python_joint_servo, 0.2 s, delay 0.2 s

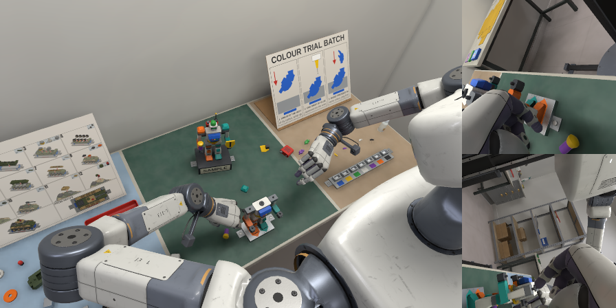R joints 83 58 -124 101 -10 59 19, 375 -141 174, 10 71 -69, -72 53 45, 19, tips 15 23 124, 15 71 126, 7 43 74, -10 41 66, -21 39 59. L joints 74 45 -115 105 -69 36 87, 388 104 66, 18 -14 -97, 59 81 -1, 23, tips 15 -20 124, 15 -74 125, 6 -43 74, -10 -40 66, -21 -39 60. Torso joints 806. Base. Camera 40 340 960, 51 -34 -79, -50 -87 5
right.servo_j([1.456, 1.004, -2.171, 1.758, -0.178, 1.024, 0.328])
right.gripper.move(0.019)
right.move_thumb(0.015, 0.023, 0.124)
right.move_index(0.015, 0.071, 0.126)
right.move_middle(0.007, 0.043, 0.074)
right.move_ring(-0.010, 0.041, 0.066)
right.move_little(-0.021, 0.039, 0.059)
left.servo_j([1.289, 0.790, -2.000, 1.831, -1.199, 0.629, 1.513])
left.gripper.move(0.023)
left.move_thumb(0.015, -0.020, 0.124)
left.move_index(0.015, -0.074, 0.125)
left.move_middle(0.006, -0.043, 0.074)
left.move_ring(-0.010, -0.040, 0.066)
left.move_little(-0.021, -0.039, 0.060)
torso.move(0.806)
base.move(0.000, 0.000, 0.000)

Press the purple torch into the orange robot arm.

right.servo_j([1.398, 1.084, -2.143, 1.744, -0.102, 0.999, 0.492])
right.move_ring(-0.010, 0.041, 0.065)
left.servo_j([1.254, 0.775, -2.001, 1.804, -1.208, 0.609, 1.482])
left.move_thumb(0.015, -0.020, 0.125)
left.move_little(-0.022, -0.039, 0.060)
torso.move(0.805)
